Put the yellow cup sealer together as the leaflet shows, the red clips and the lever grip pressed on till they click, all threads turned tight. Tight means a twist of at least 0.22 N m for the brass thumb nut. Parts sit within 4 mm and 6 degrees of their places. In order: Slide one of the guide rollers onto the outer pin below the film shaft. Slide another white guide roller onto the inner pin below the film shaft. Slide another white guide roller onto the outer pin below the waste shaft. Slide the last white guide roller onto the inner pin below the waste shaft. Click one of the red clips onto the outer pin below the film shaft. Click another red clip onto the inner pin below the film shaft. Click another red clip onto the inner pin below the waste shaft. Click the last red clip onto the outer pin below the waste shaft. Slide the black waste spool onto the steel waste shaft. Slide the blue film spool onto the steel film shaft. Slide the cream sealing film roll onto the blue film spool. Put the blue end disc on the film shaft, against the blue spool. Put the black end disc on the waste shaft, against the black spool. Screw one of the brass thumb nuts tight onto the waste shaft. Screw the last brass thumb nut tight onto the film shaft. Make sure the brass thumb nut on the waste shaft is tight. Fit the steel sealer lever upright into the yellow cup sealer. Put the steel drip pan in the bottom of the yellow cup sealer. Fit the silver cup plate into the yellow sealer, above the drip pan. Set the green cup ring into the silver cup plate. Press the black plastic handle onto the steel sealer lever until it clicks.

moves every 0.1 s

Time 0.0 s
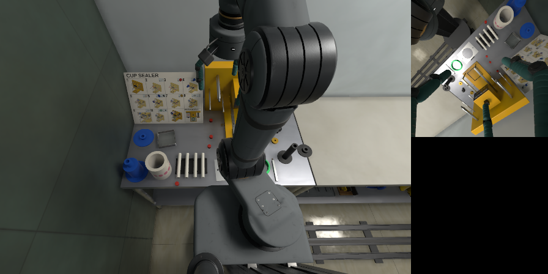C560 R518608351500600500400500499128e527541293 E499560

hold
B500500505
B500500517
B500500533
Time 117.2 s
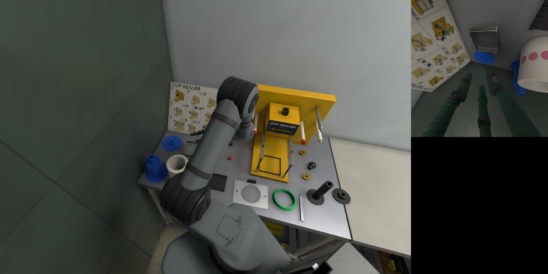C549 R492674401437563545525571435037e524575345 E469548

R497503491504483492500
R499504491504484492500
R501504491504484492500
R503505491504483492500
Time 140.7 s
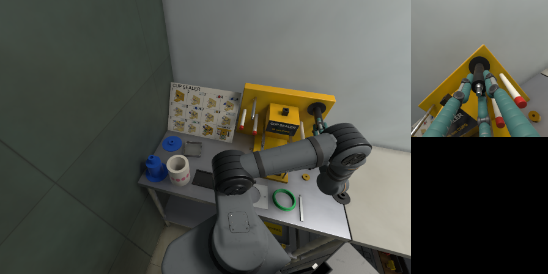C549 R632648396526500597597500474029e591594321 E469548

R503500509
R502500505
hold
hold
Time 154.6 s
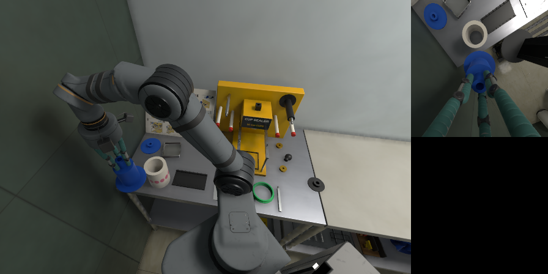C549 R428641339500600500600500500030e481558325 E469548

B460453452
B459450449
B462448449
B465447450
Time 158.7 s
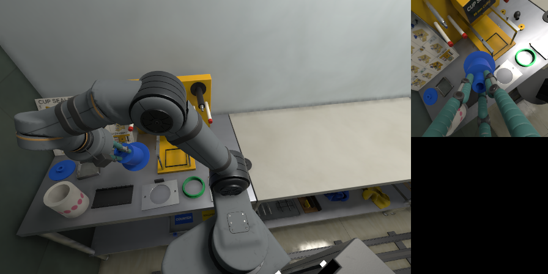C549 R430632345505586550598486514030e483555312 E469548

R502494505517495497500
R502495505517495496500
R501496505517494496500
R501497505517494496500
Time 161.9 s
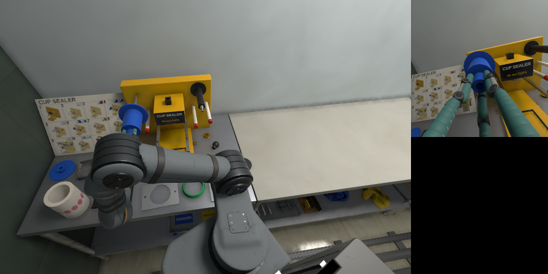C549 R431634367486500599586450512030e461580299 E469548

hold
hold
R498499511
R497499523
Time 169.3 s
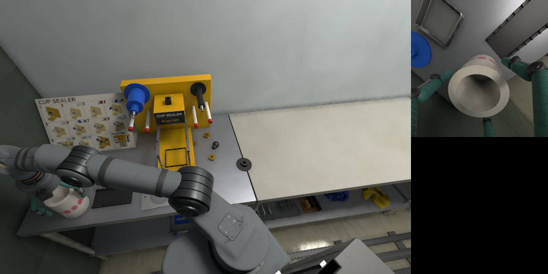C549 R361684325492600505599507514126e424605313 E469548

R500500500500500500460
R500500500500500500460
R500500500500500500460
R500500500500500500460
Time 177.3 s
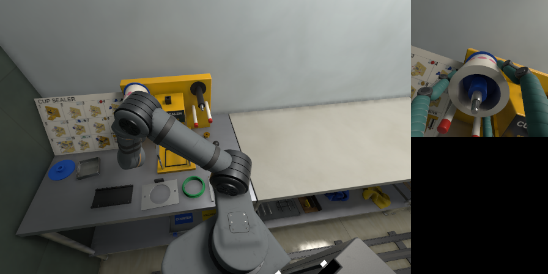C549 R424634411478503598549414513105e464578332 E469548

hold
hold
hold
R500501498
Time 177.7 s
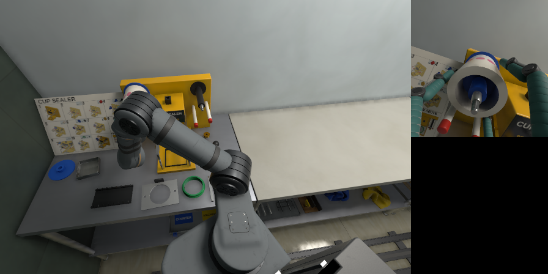C549 R424633411478503598549414513119e464578332 E469548

R502500486
R504500472
R505500459
R507499454500500500460
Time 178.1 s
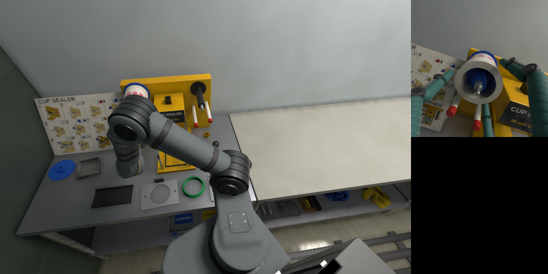C549 R426634400478503597549414514119e462577325 E469548

R514495456500500500460
R524490462500501500460e511486471
R533484475500501500460
R539480489500501500460
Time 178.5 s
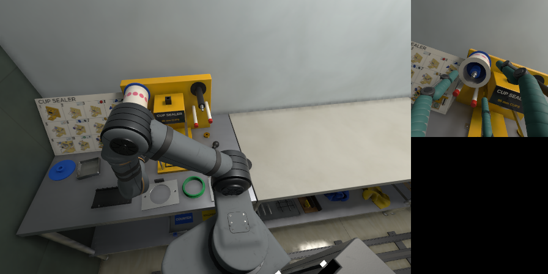C549 R435630384477503597549414514097e466571313 E469548

R534482497500501500460e529481496
R524487498500501500464e525487498
R513494499e514494499
R504498500e504499500
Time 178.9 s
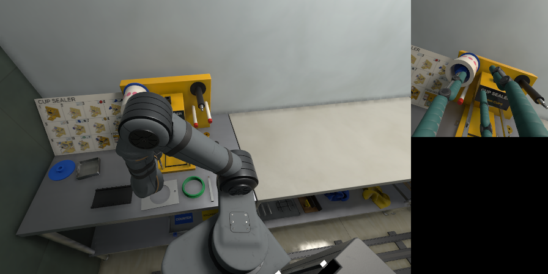C549 R446624383477503597549414514061e476565312 E469548

Re500501500
hold
hold
hold
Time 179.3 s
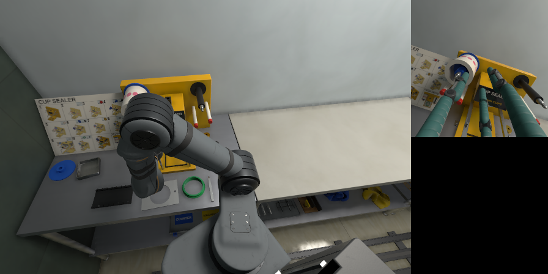C549 R446624383478503597549414514052e477565312 E469548

hold
hold
R499500501
hold
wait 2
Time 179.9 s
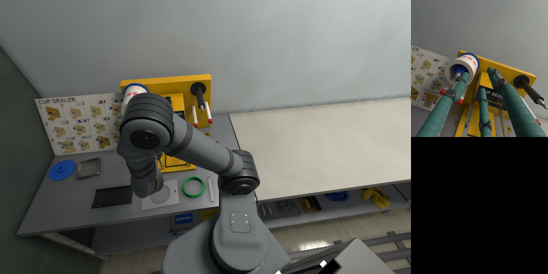C549 R446624383478503597549414514052e476566312 E469548

B501503502
B504510509
B508521518
R497501499 B513532528
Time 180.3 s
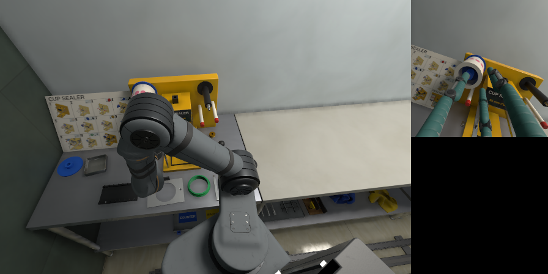C549 R446624383478503597549414514052e478566313 E469548

B519541536
B523547542
B527552547
B530555550
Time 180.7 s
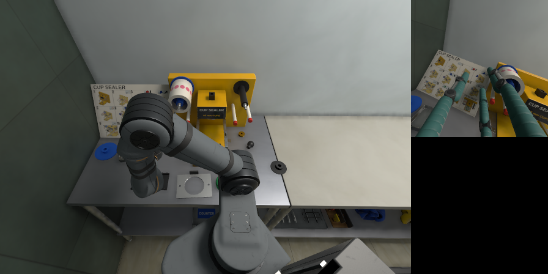C549 R446625383478503597549414514052e480566313 E469548

B533555552
B536553551
B535548548
B533543543
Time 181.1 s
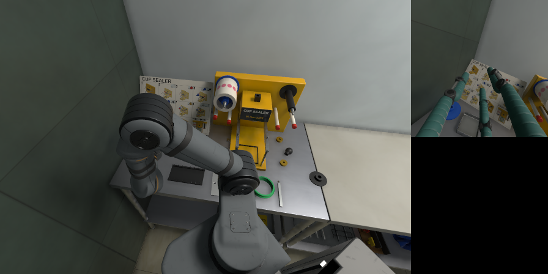C549 R446625383478503598549414514052e481566312 E469548

B530535537
B525527530
B518519522
B510510512
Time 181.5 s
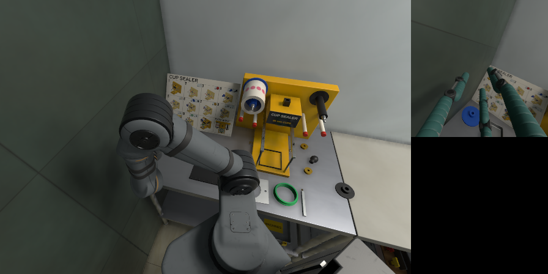C549 R446625383478503598548414514052e478566312 E469548

hold
hold
hold
hold
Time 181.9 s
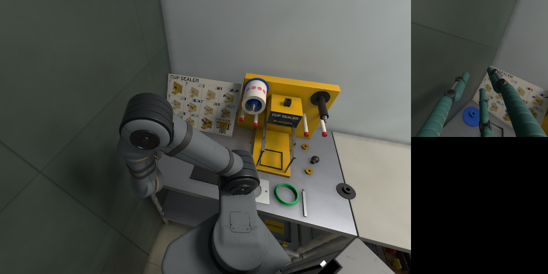C549 R446624383478503598549414514052e476566312 E469548

hold
R500500500
hold
hold
hold
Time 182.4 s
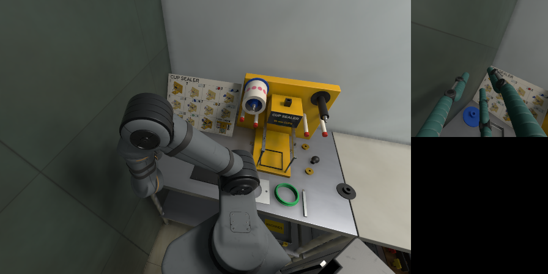C549 R446625383478503597549414514052e476566312 E469548

R501506504496503502500
R502512509492507505500
R502516513489509507500
R502518514487510508500
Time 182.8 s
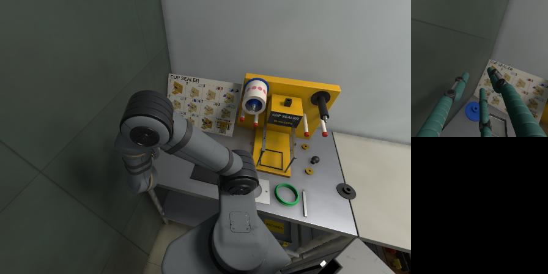C549 R447629386486512598556419517052e476565314 E469548

R503519514486511508500
R503519515486511508500
R503519515486510508500
R503520514486510508500
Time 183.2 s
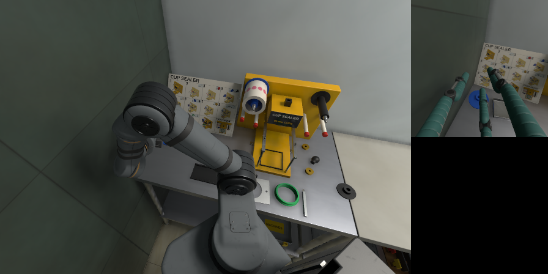C549 R448637393500531595568430523052e477564320 E469548

R503520514486511508500
R502519514486511508500
R502519514486510508500
R503519513487510508500
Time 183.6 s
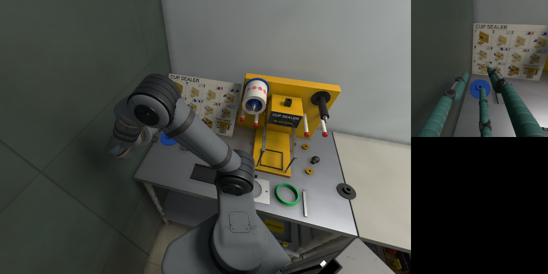C549 R449646399510550586580444523052e478564327 E469548

R503519513487510508500
R502519514486511508500
R502519514486511508500
R502519513487510509500
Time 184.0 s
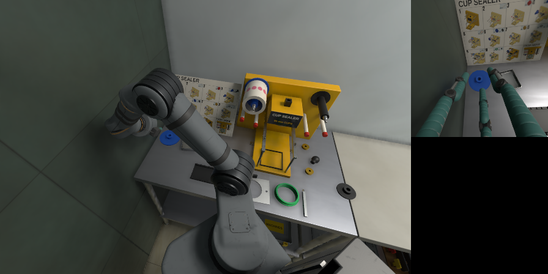C549 R450654405517568571589459519052e478565335 E469548

R502519513487510509500
R503518513487511508500
R502518513486511508500
R501519513486510508500
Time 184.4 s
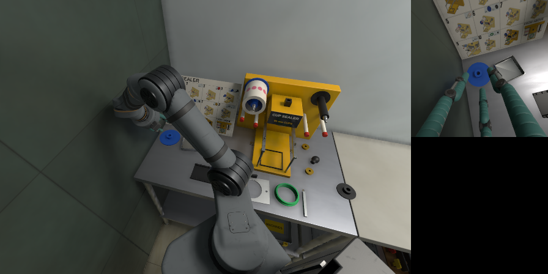C549 R450663411518583553596473510052e478568345 E469548

R502519513487510509500
R502519512487511509500
R501519513487511509500
R500519513487511508500
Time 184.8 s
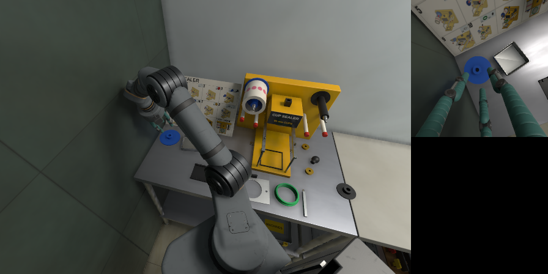C549 R451671416513594532599487498052e478575356 E469548

R501518513487511508500
R501518512487510509500
R502518512487510509500
R501518512487510508500
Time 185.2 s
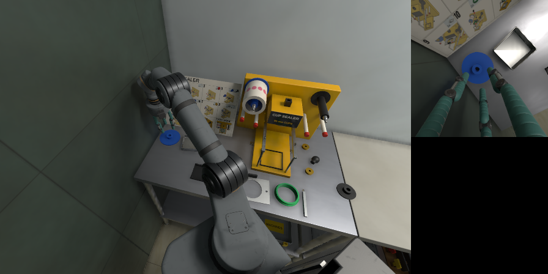C549 R451679422505599511599497483052e480587368 E469548

R500520510490508506500
R499521507494506504500
R499516503498503503500
R500511502
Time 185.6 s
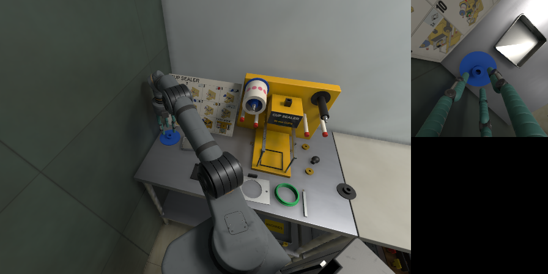C549 R451687425499600499597501474052e481600375 E469548

R500505501
hold
R500500500
hold
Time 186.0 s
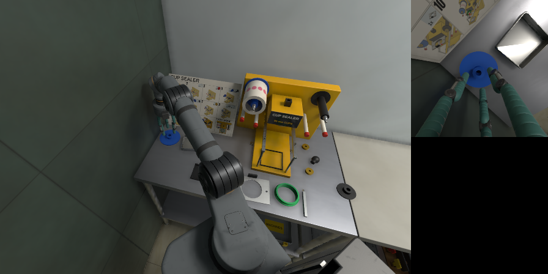C549 R451688425498600500597502474052e481600375 E469548

R500501501
R499510502
R499519502
R499522502
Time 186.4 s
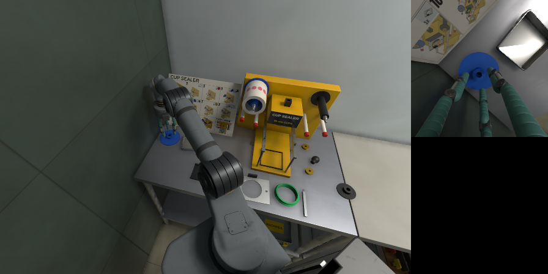C549 R451693425498600500597501474052e480603376 E469548

R499521501
R499516500
R499510500
R500505500
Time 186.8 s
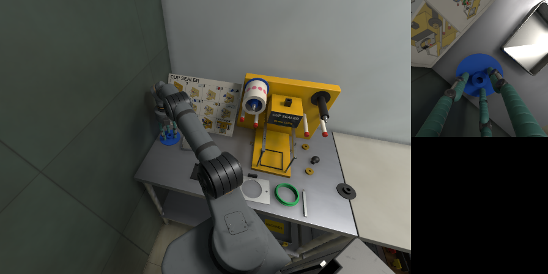C549 R451700426499600500597501474052e480608377 E469548

hold
hold
R499499500500500499460
R499500500500500499460
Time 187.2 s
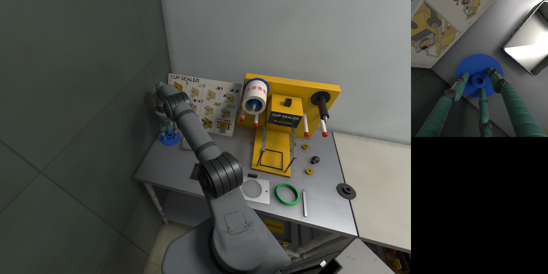C549 R451700426499600500597501474051e479609377 E469548

R500500500500500500460
R501500500500500500460
R501500501500500500462
hold
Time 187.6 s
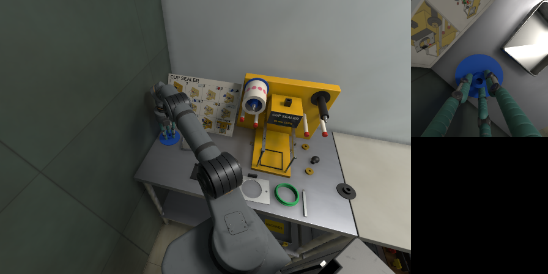C549 R451700426499600500597501474034e479609377 E469548

R500500500
hold
hold
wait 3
R501500500
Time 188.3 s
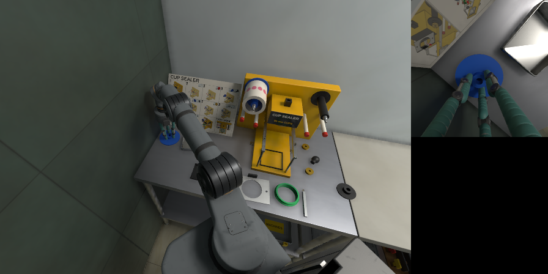C549 R451700426499600500597501474033e479609377 E469548

hold
hold
hold
R500486500
R500471499
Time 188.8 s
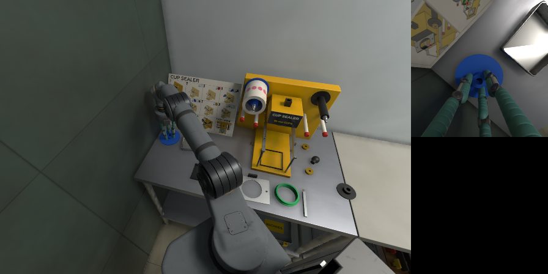C549 R451698426499600500597501474033e480607376 E469548

R497460493
R492457486
R488458479
R485460474
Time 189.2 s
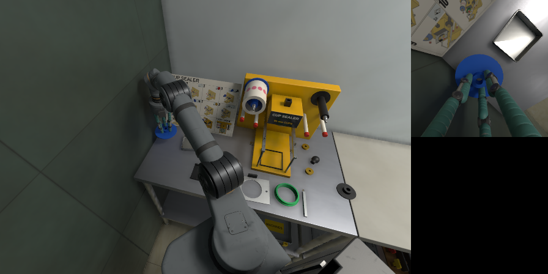C549 R448680421499600501597501474033e479592372 E469548

R484461472
R484461472e498473479
R484463473
R486466475
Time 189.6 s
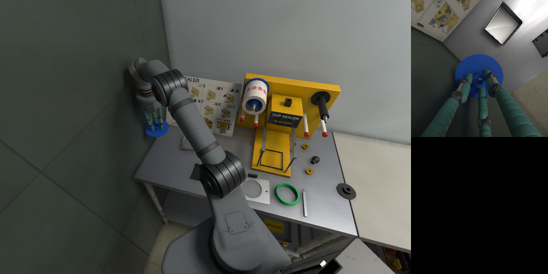C549 R442663409499600501597501474033e478579363 E469548

R486472479
R487479484
R489488492
hold
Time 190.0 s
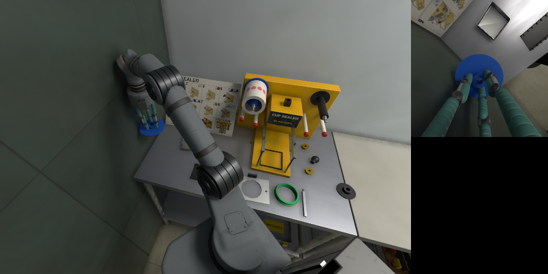C549 R439655402501600500596499474033e476574358 E469548

R491499500
hold
hold
B497497500
B492493500
